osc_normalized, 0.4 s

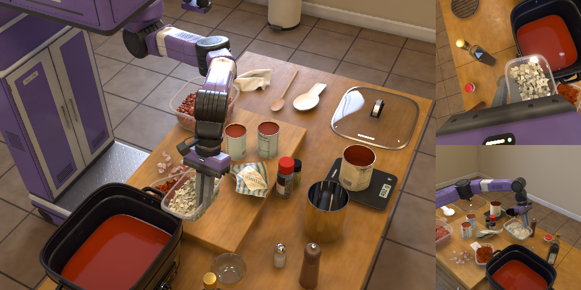R 826 -508 320, 4 -33 -94, -99 9 -8, 9. Camera 1299 -1213 1329, -37 62 -69, 88 48 -4

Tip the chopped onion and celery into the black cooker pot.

[-0.261, -0.507, 0.084, 0.086, -0.394, -0.187, 1.00]
